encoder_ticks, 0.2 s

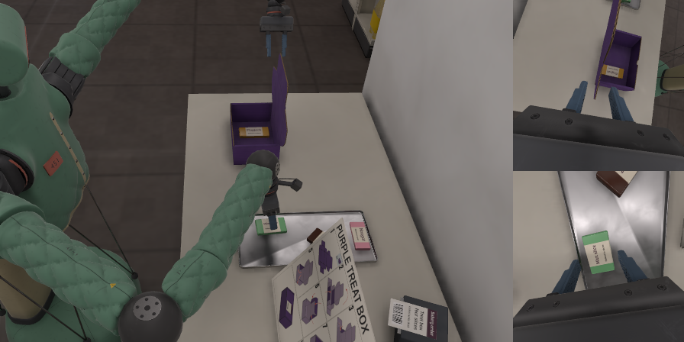R joints 94 35 -93 107 83 -83 61, 766 -48 63, 17 3 -98, 21 -98 0, 69. L joints -39 111 44 92 138 -78 -68, 749 520 264, 8 -56 -83, -99 -15 0, 40. Torso joints 516. Base. Camera 728 -913 1103, -1 71 -71, 100 6 5
3113,2446,985,3270,2994,1107,2742,69,1599,3316,2545,3090,3614,1166,1271,40,516,0,0,2048

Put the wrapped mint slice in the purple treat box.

3101,2447,980,3270,2981,1115,2744,69,1599,3317,2545,3091,3614,1167,1272,40,516,0,0,2048
